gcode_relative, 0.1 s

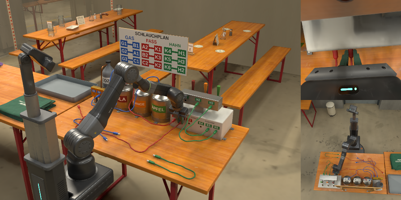R 704 -249 68, 33 0 -94, 1 -100 1, 14. Base. Camera -947 -1060 1099, 76 48 -43, 53 -85 -1

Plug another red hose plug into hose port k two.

G91 G1 X0.0 Y0.0 Z0.0 A0.0 B0.0 C0.0 S29.2
